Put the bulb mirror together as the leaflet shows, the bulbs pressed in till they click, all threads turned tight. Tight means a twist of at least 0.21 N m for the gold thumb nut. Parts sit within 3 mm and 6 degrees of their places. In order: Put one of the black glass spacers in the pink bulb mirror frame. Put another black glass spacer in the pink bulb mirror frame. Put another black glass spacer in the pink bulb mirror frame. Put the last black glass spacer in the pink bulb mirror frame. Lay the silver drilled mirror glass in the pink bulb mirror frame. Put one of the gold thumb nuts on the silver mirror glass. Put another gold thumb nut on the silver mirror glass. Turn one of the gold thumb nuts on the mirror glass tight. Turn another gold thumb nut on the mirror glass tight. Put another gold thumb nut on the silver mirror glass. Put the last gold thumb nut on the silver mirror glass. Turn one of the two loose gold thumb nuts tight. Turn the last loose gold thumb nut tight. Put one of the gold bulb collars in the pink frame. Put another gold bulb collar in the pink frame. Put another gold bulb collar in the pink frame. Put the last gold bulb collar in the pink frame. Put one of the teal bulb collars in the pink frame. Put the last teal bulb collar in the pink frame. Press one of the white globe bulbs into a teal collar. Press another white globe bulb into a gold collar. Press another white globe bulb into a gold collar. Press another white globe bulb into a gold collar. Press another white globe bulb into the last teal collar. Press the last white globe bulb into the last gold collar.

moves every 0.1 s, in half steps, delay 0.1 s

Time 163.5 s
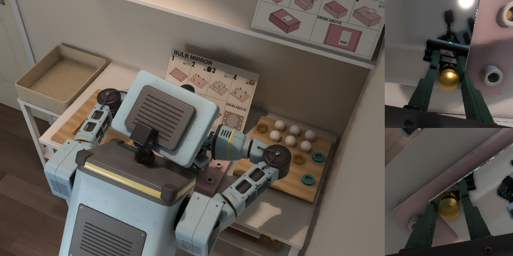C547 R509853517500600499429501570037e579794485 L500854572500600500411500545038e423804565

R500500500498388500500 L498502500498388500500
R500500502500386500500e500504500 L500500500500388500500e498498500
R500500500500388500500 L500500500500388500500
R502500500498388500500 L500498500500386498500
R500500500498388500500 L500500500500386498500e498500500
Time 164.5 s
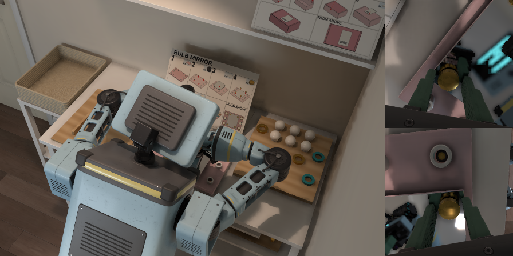C547 R509854517500600499477500403037e579798485 L500854572500600500509500400038e422806565

R500500500500388500500 L502502500500388500500e502500500
R498500500500388500500 L500500500500388498500
R500500500500388500500e500504500 L500498500500386498500
R500500500498388500500 L500500500500386498500
R500500500498388500500 L500500500500388498500e498500500
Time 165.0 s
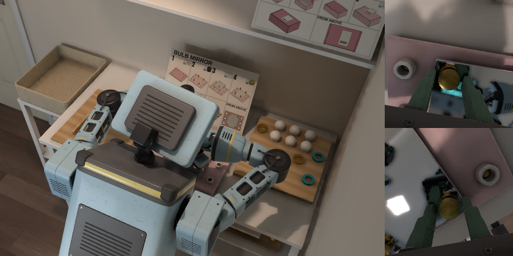C547 R509853517500600500573500431037e579801486 L500854572500600500591500459038e423806565

R500502500498388500500 L500500500498388498500
R500500500498388500500 L500500500498388498500e498498500
R500500500498388500500 L500502500500388500500
R500500500500388502500e502500498 L500500500500388500500
R500500500500394502500 L500500500500394498500
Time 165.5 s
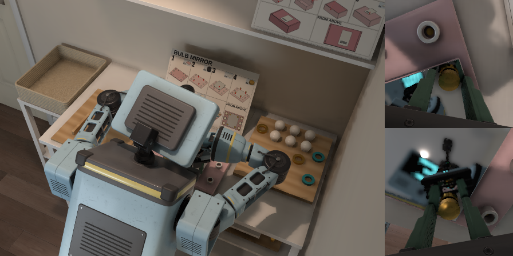C547 R509854517500600499596500529037e579803486 L500854572500600500581500559038e423806565

R500500500500434500500 L500500500500434498500
L500500500500476500500
hold
R500500500500500500500
hold
hold
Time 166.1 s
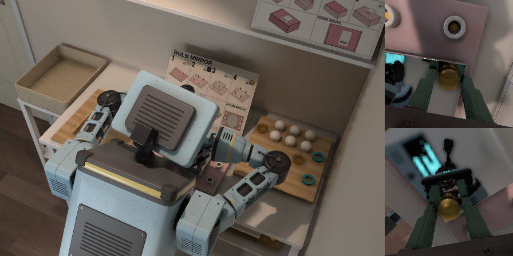C547 R509854517500600500577500564037e579803486 L500854572500600500551500586038e423807565

hold
hold
hold
L500502500
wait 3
R500500500500500500462 L500500500500500500462
hold
hold
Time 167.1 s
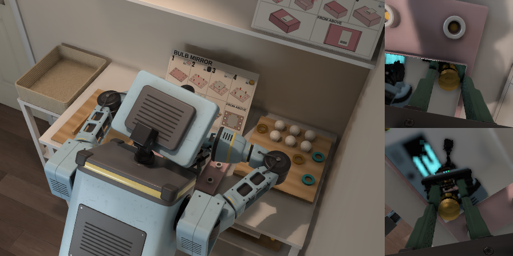C547 R509854517500600500577500564036e579803486 L500854572500600500551500586036e423807565

hold
R500500500500526500500 L500500500500526500500
R500500500500570500500 L500500500500572500500e496492501
R500500500500602500500 L500500500500602502500
R500500498500612500500e498492500 L500500500500612502500
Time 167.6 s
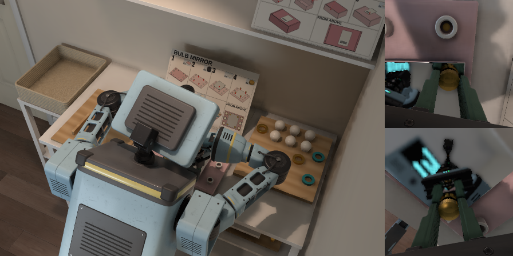C547 R509854517500600500590500544027e579803486 L500854572500600500571500571027e423807565

R500500498500612498500 L500500500500614502500
R500500498500612498500 L500500500500614502500
R500500498502614498500e498490500 L500500500500614502500e500494500
R500500498502614498500 L500500500500614502500
R498500498500612500500 L500500500502612502500
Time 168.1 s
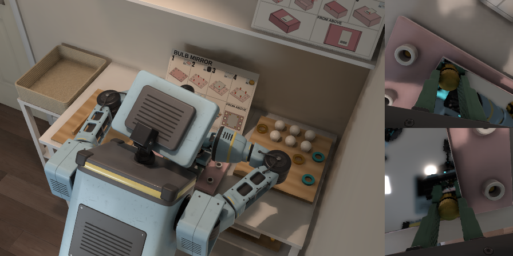C547 R509854517500600500582500443027e579801485 L500854572501600500596499473027e422806565

R498500498500614500500e500492500 L500500500502614502500
R498500500500614500500 L500500500502614502500
R498500500502614500500 L500500500502614502500e502492500
R498500500502612500500 L500500500502614502500
R498500500502612500500e498488500 L500500500502614502500
